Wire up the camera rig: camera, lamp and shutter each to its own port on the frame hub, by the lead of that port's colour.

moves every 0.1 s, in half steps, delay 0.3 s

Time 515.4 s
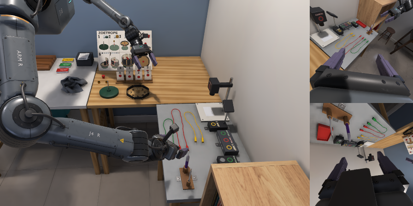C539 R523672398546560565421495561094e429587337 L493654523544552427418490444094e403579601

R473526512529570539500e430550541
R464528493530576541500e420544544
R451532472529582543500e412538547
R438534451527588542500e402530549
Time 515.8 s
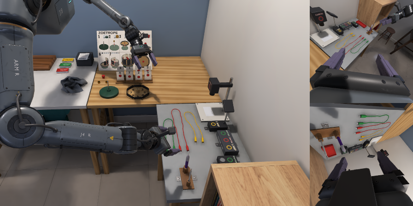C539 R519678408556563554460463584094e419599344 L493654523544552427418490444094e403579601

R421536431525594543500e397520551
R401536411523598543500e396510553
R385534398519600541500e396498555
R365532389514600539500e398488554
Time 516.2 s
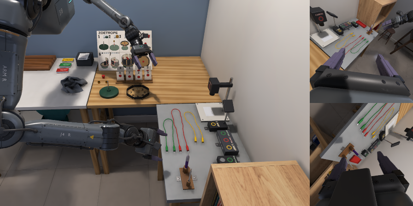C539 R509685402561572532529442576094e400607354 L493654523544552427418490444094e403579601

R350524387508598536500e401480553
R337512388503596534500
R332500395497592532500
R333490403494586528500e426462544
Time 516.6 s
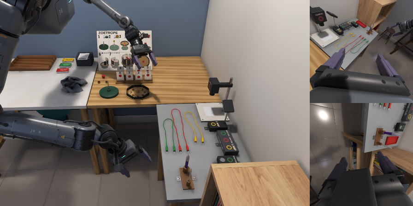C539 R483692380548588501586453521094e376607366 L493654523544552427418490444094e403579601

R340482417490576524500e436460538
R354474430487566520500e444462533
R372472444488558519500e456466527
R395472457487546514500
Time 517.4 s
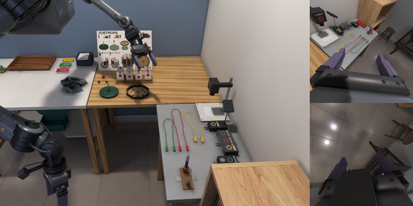C539 R417687344491594466563479425094e346591384 L493654523544552427418490444094e403579601

hold
R502502501
hold
B500500501
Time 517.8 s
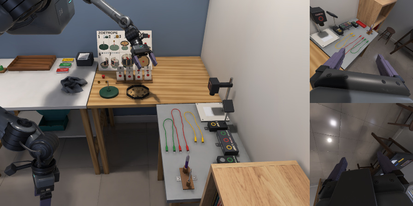C539 R409684341483592464555478419094e344589386 L493654523544552427418490444094e403579601

B503502506
B507504515
B512506525
B516509535
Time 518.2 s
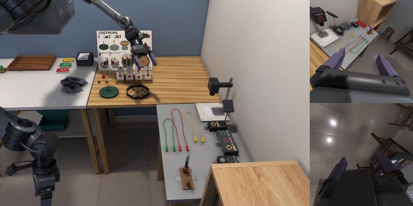C539 R410684341483592464555478419094e344589386 L493654523544552427418490444094e403579601

B520511544
B524513551
B527516558
B529518564
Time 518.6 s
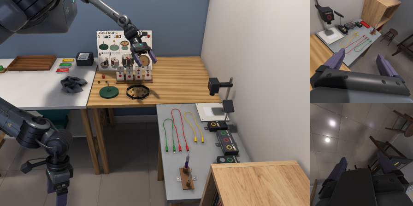C539 R420684344485592463559478423094e354589385 L493654530548552430421490439094e398579604

B531519570
B533520574
B535521577
B536522579
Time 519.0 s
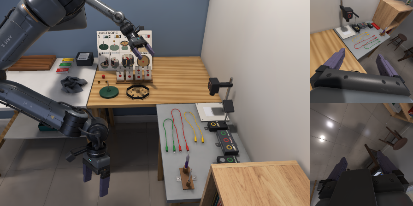C539 R454684359493592461573478435094e380589387 L491654556560552440434490425094e384579611

B536522579
B535522579
B534521577
B533520574
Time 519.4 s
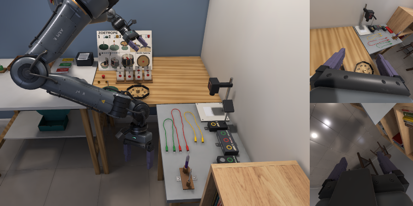C539 R491684387502592460586478454094e412589396 L481654587573552456454490412094e365579615

B532519570
B530518566
B527516559
B524514552
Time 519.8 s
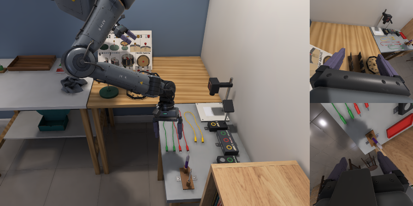C539 R521684423511592462595478476094e442589413 L464654614581552474476490404094e344579614

B520511544
B516509536
B512507527
B508504517
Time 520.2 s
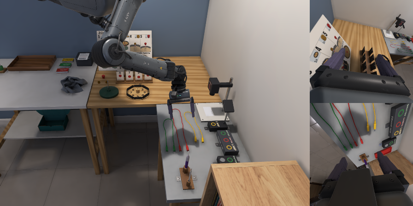C539 R538684455518592464597478494094e462589431 L446654633585552490494490401094e329579610

B504501507
hold
hold
hold
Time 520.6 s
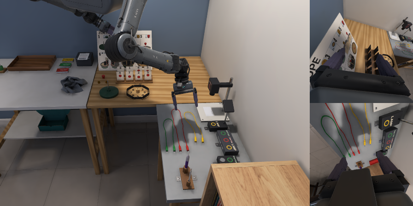C539 R544684471521592466598478502094e471589440 L437654640585552497503490401094e322579607

hold
hold
R511508494497502501490
R523520486492504503481
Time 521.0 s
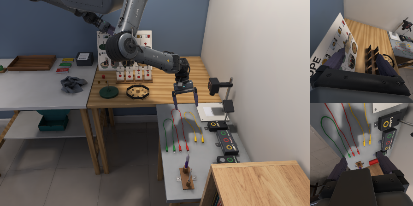C539 R544684471521592466598478502094e471589440 L437654640585552497503490401094e322579607

R539532480489504504500
R551540472488506508471
R561550465486508512500
R563558464484508513480
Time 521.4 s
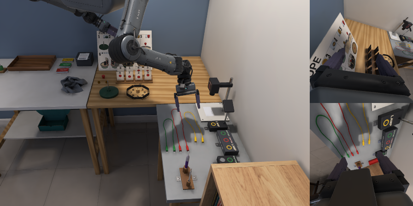C539 R548687469519591462598480501094e473592442 L437654640585552497503490401094e322579607

R559558465486508513500
R549556467487510514490
R533554473490508513500
R520546480491506511490
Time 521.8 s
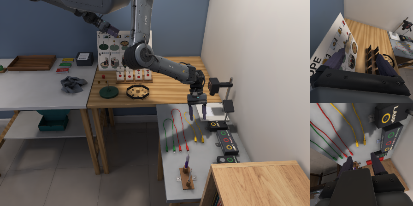C539 R559698463511588453599487498056e486603450 L437654640585552497503490401094e322579607

R507536483493506510500
R502530490497504507500
R499522493
R500512496
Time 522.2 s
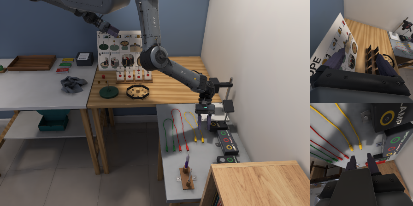C539 R567710456498584445600498492036e500610460 L437654640585552497503490401094e322579607

R499508497
R500508500500500500500
R498506499
hold
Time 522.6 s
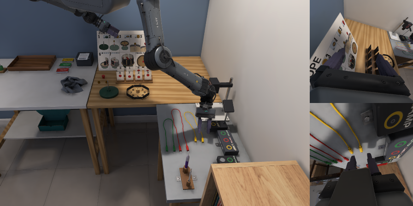C539 R567714455495583444600500491036e505611463 L437654640585552497503490401094e322579607

hold
R500500500
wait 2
R501514494500500500491
R502526490
R502530490
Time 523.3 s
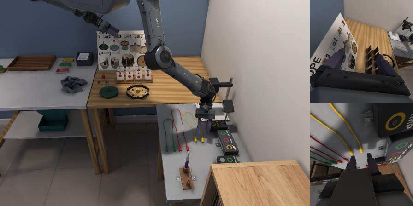C539 R567715454495583444600500491036e505611463 L437654640585552497503490401094e322579607

R500530489
R499526493
R499518497
hold
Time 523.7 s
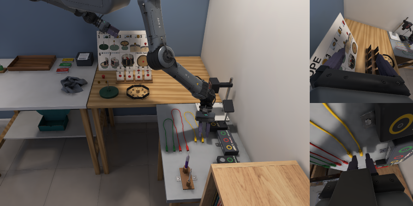C539 R568719453495583444600500491027e508612465 L437654640585552497503490401094e322579607

R500502500
R501500498500500500473
hold
hold
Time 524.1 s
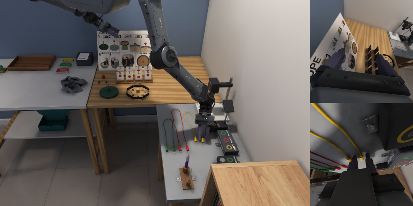C539 R567724452495583444600500491027e511612468 L437654640585552497503490401094e322579607

hold
hold
hold
hold
hold
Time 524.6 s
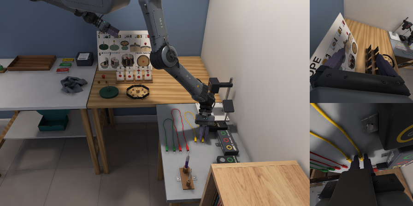C539 R568724452495583444600500491011e511612468 L437654640585552497503490401094e322579607

R499486502498502495500
R501470503496506489500
R505462504495514476500
R512458507493522462500
R513460514495526452500
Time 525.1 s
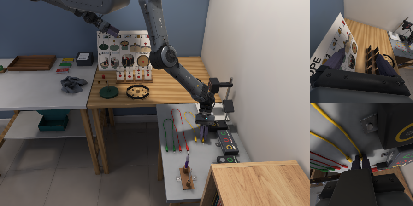C539 R568724452495583444600499491010e510612466 L437654640585552497503490401094e322579607

R518460519498528445500
R519462521503528442500
R520466524508526442500
R521472527512524442500
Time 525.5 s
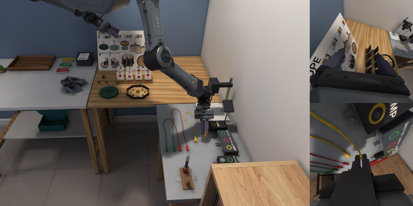C539 R570714454509580440593472476010e504609460 L437654640585552497503490401094e322579607

R524474530517524442500
R522478529522522444500
R522482529528520447500
R521486531531518448500
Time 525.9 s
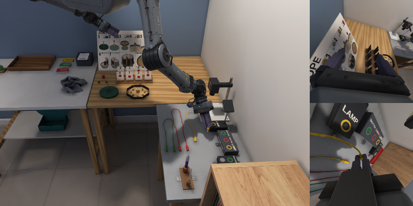C539 R574706459531575441566438457010e503605454 L437654640585552497503490401094e322579607

R521488531535518450500
R520492530540516452500
R517494527546514454500
R514498523548512460500
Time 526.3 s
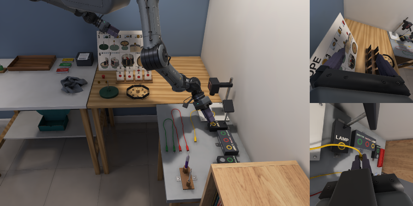C539 R579702466552569449529430435010e500606455 L437654640585552497503490401094e322579607

R513502521551510463500
R510506517550510469500
R507506514548508475500
R506508511541506481500
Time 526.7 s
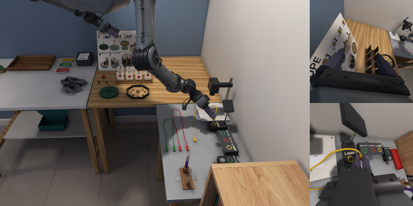C539 R583701472569563464499452412010e491608457 L437654640585552497503490401094e322579607

R504510506532504486500
R500512504524502491500
R499512502515500496500
R502512501
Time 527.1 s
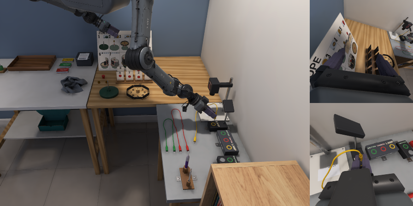C539 R585702475579558481486487402010e485609458 L437654640585552497503490401094e322579607

R502512501
R501510503
R500508500
hold
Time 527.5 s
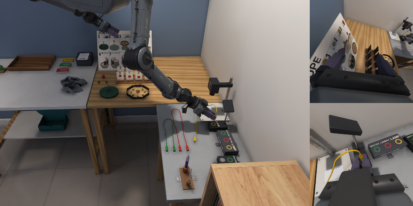C539 R585705476582556488485500401010e484610459 L437654640585552497503490401094e322579607

R500502500
R500502500
hold
hold
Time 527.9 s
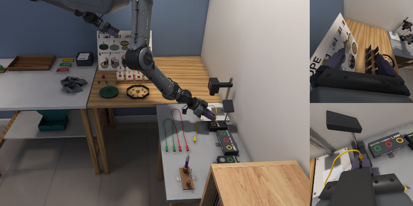C539 R585706476582556488485500401010e485610460 L437654640585552497503490401094e322579607

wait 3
R498510499
R498518499
R499518502
R499514502
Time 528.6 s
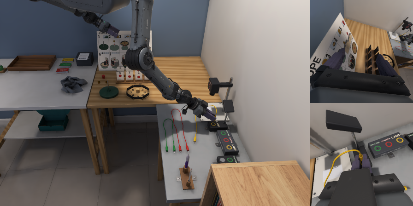C539 R585707476582556488485500401010e485610461 L437654640585552497503490401094e322579607

hold
hold
hold
R500508500
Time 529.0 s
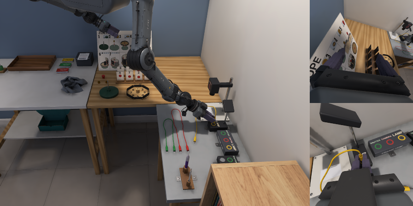C539 R585710476582556488485500401010e486612463 L437654640585552497503490401094e322579607

R499516502
R497518503501500503500
R492520503502500505500
R489524504
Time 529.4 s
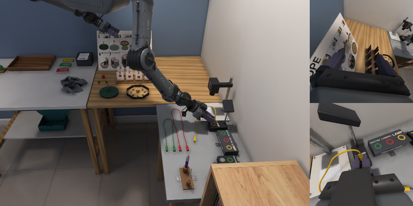C539 R585711476582556488485500401010e487612464 L437654640585552497503490401094e322579607

R489528504501500507500
hold
R489520504
hold
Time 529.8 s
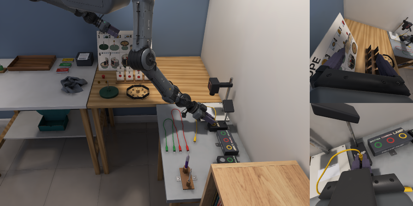C539 R585713476582556487485500401010e487613466 L437654640585552497503490401094e322579607

hold
R492514503502500505500
R495508502501500503500
R497502501
R500500500
R500500500500498500500
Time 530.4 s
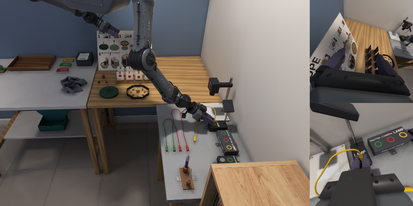C539 R585714476582556487484500401010e487614466 L437654640585552497503490401094e322579607

R500500500501500498517
R500500500500500500500
hold
R500500500
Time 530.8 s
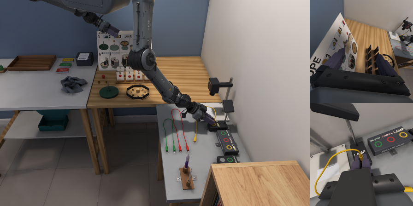C539 R585714476582556488485500401010e488614466 L437654640585552497503490401094e322579607

hold
hold
R500498500500500500491
R500496500500500500473
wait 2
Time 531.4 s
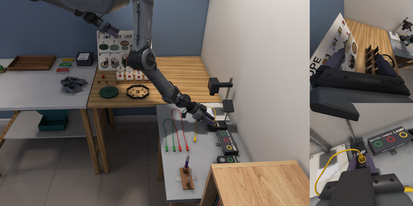C539 R585714476582556488485500401027e488614466 L437654640585552497503490401094e322579607

hold
hold
hold
hold
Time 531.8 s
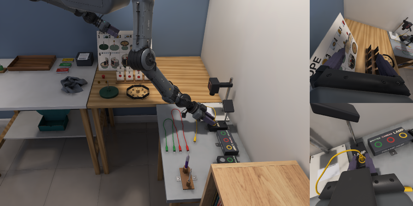C539 R585713476582556488485500401017e487613465 L437654640585552497503490401094e322579607

R495506502501500503500
R492512503500500504500
R491518505
R489524504501500507500
hold
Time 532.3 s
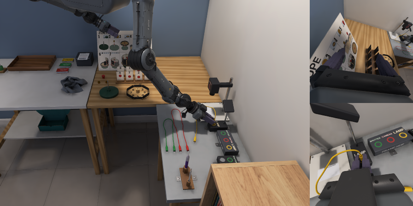C539 R585713476582556488485500401010e487613465 L437654640585552497503490401094e322579607

hold
hold
R492518503502500505500
R495510502500500504500
R497504501501500503500
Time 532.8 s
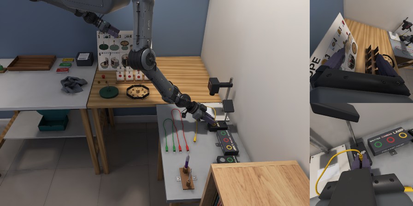C539 R585713476582556487485500401010e487614466 L437654640585552497503490401094e322579607

R500500500
hold
R500500500500500500517
hold
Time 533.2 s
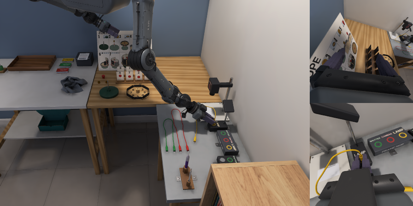C539 R585713476582556487484500401010e487614466 L437654640585552497503490401094e322579607

hold
hold
hold
hold
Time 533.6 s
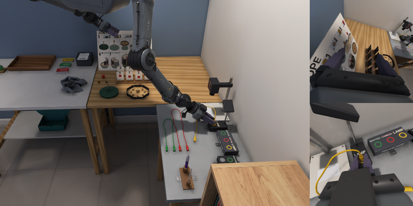C539 R585713476582556487484500401016e487614466 L437654640585552497503490401094e322579607

R487492501495498502500e495494487
R473484501488498503500e485488480
R465480496473498508500
R462480492459496515503
R464482487447492523500
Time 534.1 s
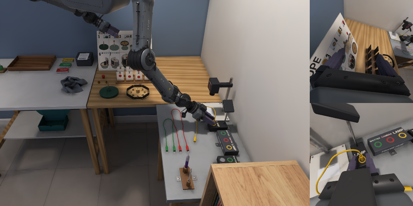C539 R585713476582556487485500401027e487613464 L437654640585552497503490401094e322579607

R469484482442490527500
R474486480443490532500
R475490478445490537500
R475492478448490540500
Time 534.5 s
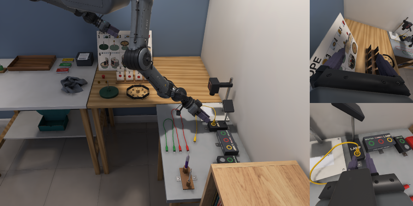C539 R576708474576559473491469406027e484611461 L437654640585552497503490401094e322579607

R475494478452488545500e537502501
R477496477454488550500
R481498474460486552503
R481502474465486555500
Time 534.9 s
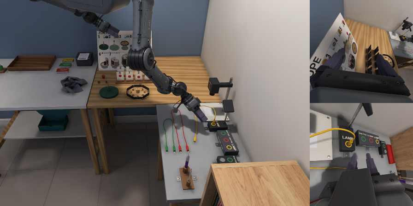C539 R570705469562562453512433427030e487611461 L437654640585552497503490401094e322579607

R481504474468484558500
R484506478474484561500
R485506480478484560500
R485510480484482563500
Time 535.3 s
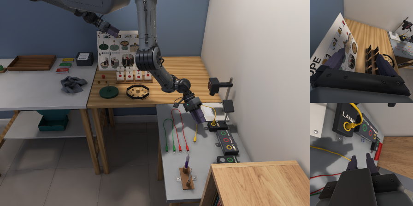C539 R565705464543566438547425453030e496610460 L437654640585552497503490401094e322579607

R486512481490482563500
R487514486496482559500
R490514489500482555500
R491516492502486545503
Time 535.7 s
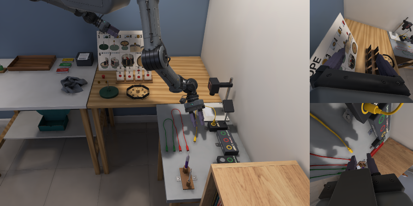C539 R562706460523569431578445471033e501609459 L437654640585552497503490401094e322579607

R493516495505488535500
R495514496503492523500
R497514497503496514500
R500514496501498507500
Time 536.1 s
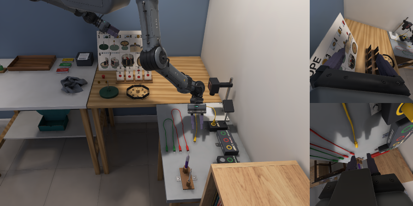C539 R559710456499572431598487486033e500611463 L437654640585552497503490401094e322579607

R502512496
R501508498
R501506498
R499506497
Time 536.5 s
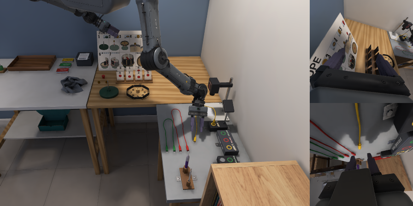C539 R558713455493573432599500490036e501613466 L437654640585552497503490401094e322579607

hold
hold
hold
R499506497500506500491
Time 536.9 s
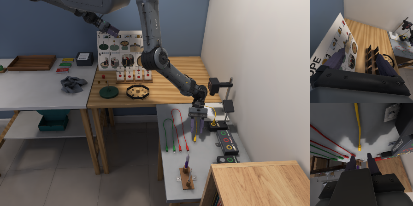C539 R558715455493573432599500490036e501614467 L437654640585552497503490401094e322579607

R498512495500512500500
R498516495500514500500
R499518493500514500500
R496522494500512500500
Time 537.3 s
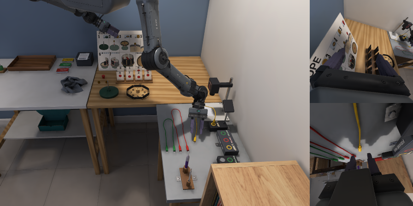C539 R558716454491573432599500487036e501614468 L437654640585552497503490401094e322579607

R496526494500510500500
R497524497
R499520497
hold
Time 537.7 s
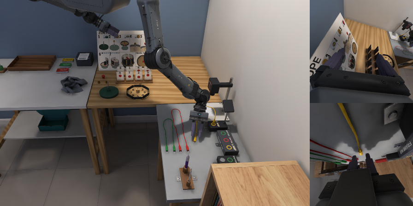C539 R557720453484573433597500477027e504616473 L437654640585552497503490401094e322579607

hold
hold
R501502498500502500473
hold
hold
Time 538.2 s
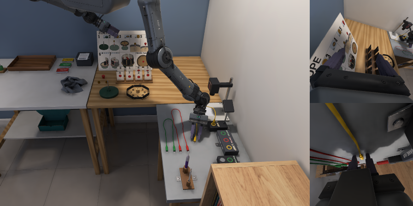C539 R557724453483573434597500476027e507617477 L437654640585552497503490401094e322579607

hold
hold
R498502499
hold
